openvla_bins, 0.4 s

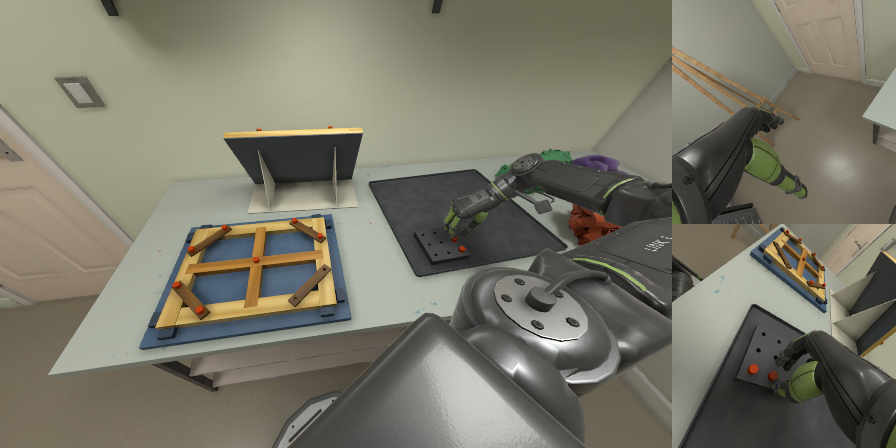R 364 24 664, 1 71 70, -100 1 0, 19, tips 15 30 125, 23 64 125, 6 64 125, -10 40 66, -21 39 60. L -524 191 -10, 0 70 71, 96 20 -20, 96, tips 15 12 123, 21 -106 124, 4 -106 125, -13 -107 122, -28 -104 102. Base. Head -38 45. Camera 550, 0 -71 -71

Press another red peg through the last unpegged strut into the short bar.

129 139 138 128 128 128 50 128 128 128 128 128 128 128 128 128 128 128 128 128 128 128 128 128 128 128 128 128 255 128 128 128 128 128 128 128 128 128 128 128 128 128 128 128 128 128 128 128 128
